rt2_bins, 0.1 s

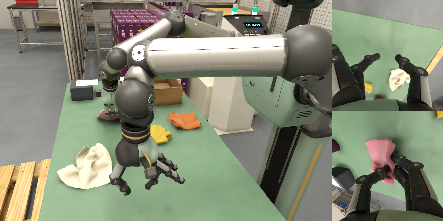R 663 -269 64, -1 -36 -93, 2 93 -36, 0, tips 0 -3 141, 23 13 146, 0 11 150, -23 13 147. L 642 273 150, -1 0 -100, 100 8 -1, 34, tips 0 27 145, 23 -103 129, 0 -25 146, -23 -103 129. Base. Camera 708 689 587, -26 -84 -48, -96 27 4

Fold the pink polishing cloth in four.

0 128 136 122 122 127 128 255 128 128 128 128 128 128 128 128 128 128 128 128 128 128 128 128 128 128 185 128 128 128 128 128 128 128 128 128 128 128 128 128 128 128
